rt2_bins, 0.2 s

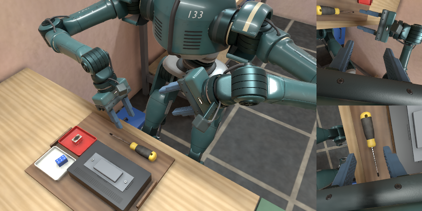R 394 -15 152, -1 39 -92, 100 1 -1, 50. L 390 150 323, 1 -78 -62, -1 -62 78, 56. Base. Camera 781 375 773, -58 -39 -72, -56 83 0

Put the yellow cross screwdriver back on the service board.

1 128 128 128 128 128 128 139 128 128 128 128 128 128 126 128 128 128
